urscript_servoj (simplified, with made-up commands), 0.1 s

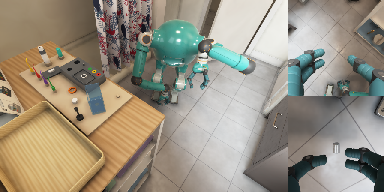R joints 79 24 -104 93 28 -69 -4, 238 -16 125, 1 -1 -100, -46 89 -1, 31, tips 0 -24 130, 12 23 130, -12 23 130. L joints 136 71 -52 122 -89 111 2, 539 161 735, 36 8 -93, 21 -98 0, 45, tips 0 32 146, 12 -30 147, -12 -30 147. Torso joints 87. Base. Camera 1297 -34 1451, -64 -11 -76, -21 98 4
right: servoj([1.3821, 0.4124, -1.8083, 1.6308, 0.4896, -1.2104, -0.0732])
right: rq_move(193)
right: set_thumb([0.000, -0.024, 0.130])
right: set_index([0.012, 0.023, 0.130])
right: set_middle([-0.012, 0.023, 0.130])
left: servoj([2.3702, 1.2371, -0.9156, 2.1287, -1.5458, 1.9449, 0.0336])
left: rq_move(164)
left: set_thumb([0.000, 0.032, 0.146])
left: set_index([0.012, -0.030, 0.147])
left: set_middle([-0.012, -0.030, 0.147])
set_torso([0.087])
set_base([0.000, 0.000, 0.0000])

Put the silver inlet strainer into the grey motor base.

right: servoj([1.3932, 0.3895, -1.8542, 1.6352, 0.4845, -1.2107, -0.0182])
right: rq_move(194)
right: set_thumb([0.000, -0.024, 0.129])
